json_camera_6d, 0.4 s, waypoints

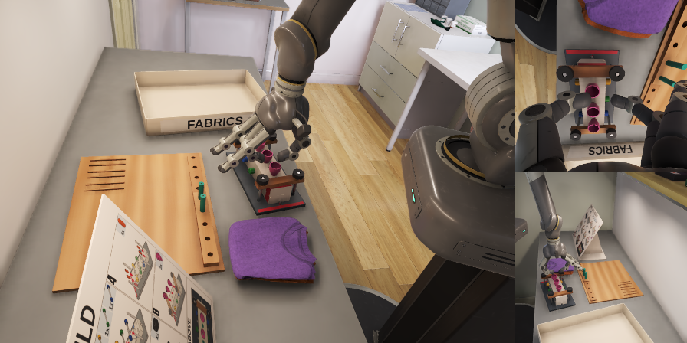R 30 -27 817, -19 78 60, -93 6 -37, 31, tips 0 -28 158, 30 122 159, 0 26 160, -30 125 157. Camera 588, 14 -77 -62
{"arm": {"position": [0.030, -0.027, 0.817], "rotation": [0.324, 0.626, -0.709, -0.927, 0.063, -0.369], "gripper": 0.031, "thumb": [0.000, -0.028, 0.158], "index": [0.030, 0.122, 0.159], "middle": [0.000, 0.026, 0.160], "ring": [-0.030, 0.125, 0.157]}}

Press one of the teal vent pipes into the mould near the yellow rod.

{"arm": {"position": [-0.119, 0.000, 0.759], "rotation": [-0.128, 0.612, -0.781, -0.982, -0.189, 0.013], "gripper": 0.031, "thumb": [0.000, -0.028, 0.158], "index": [0.030, 0.124, 0.157], "middle": [0.000, 0.026, 0.160], "ring": [-0.030, 0.125, 0.157]}}
